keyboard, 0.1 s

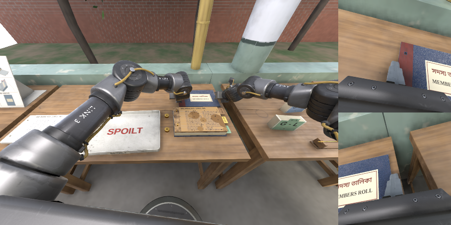R 341 485 625, 1 68 73, 100 -2 0, 0. L 55 484 621, -3 69 73, 100 2 3, 0. Base. Head 6 46. Camera 502, 0 72 70, 100 0 0

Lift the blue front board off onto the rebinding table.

R> d3 L> a3
